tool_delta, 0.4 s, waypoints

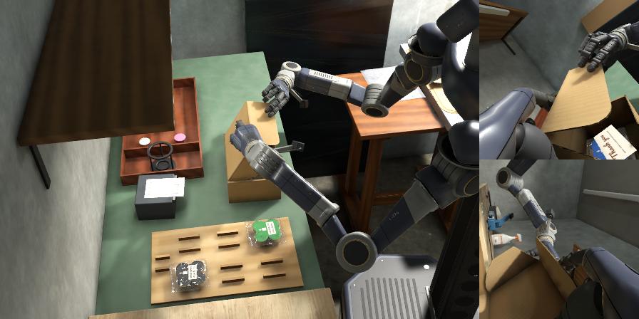R 24 1056 1319, -71 26 -65, 36 -65 -66, 96, tips 15 -17 120, 24 104 125, 6 107 125, -10 40 66, -21 39 60. L -21 1066 1184, -13 86 49, 31 50 -81, 96, tips 16 9 123, 24 -105 124, 6 -106 125, -10 -40 66, -21 -39 60. Base. Camera 1250, -3 69 73, 100 4 0

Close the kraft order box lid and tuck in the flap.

R503489476496503494500t500501501i500501500m500500500r500500500l500500500 L516519519500494525499t499499500i501501501r500500501l500500500 B500500500
